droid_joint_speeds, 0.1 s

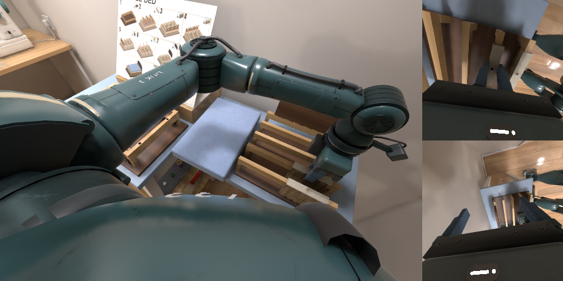R joints 134 25 -130 58 131 -97 -69, 548 -258 350, 0 0 -100, -100 0 0, 110. L joints 86 2 -91 88 86 -89 -5, 398 -78 82, 0 0 -100, -100 2 0, 20. Torso joints 364. Base. Head 31 52. Camera 94 39 465, 53 32 -78, 52 -85 0

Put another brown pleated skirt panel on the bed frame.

[-0.01, -0.01, 0.00, -0.02, 0.00, 0.00, -0.01, 0.00, 0.24, 0.01, 0.27, 0.05, 0.24, -0.29, 0.04, 1.00, 0.000, 0.000, 0.000, 0.00, 0.00, 0.00]
